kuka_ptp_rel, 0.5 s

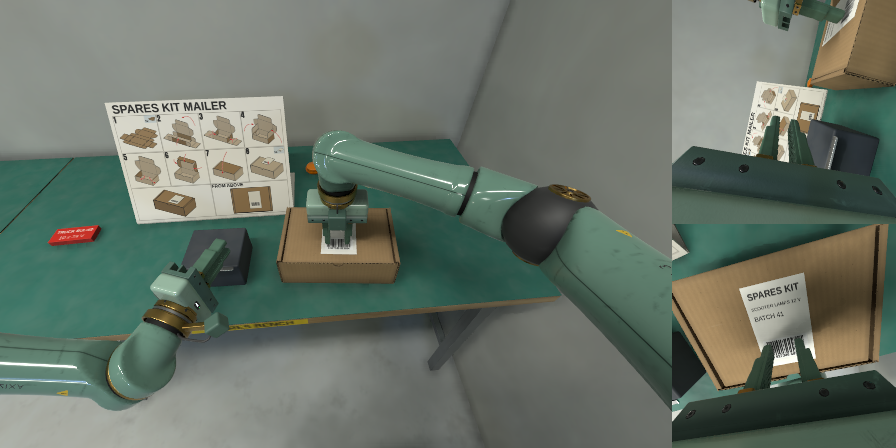R joints 82 6 -82 70 106 -108 98, 539 -3 897, 5 0 -100, -1 -100 0, 30. L joints 74 61 -122 129 -33 -86 56, 465 212 948, 97 -26 -1, -1 0 -100, 13. Torso joints 314. Base. Head 0 47. Camera 156 0 1350, 68 0 -73, 0 -100 0

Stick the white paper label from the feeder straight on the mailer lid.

R: PTP_REL {A1 -1.41, A2 1.18, A3 -1.11, A4 3.72, A5 -1.29, A6 0.95, A7 2.31}
L: PTP_REL {A1 0.04, A2 -0.07, A3 0.02, A4 -0.17, A5 0.04, A6 0.13, A7 0.06}
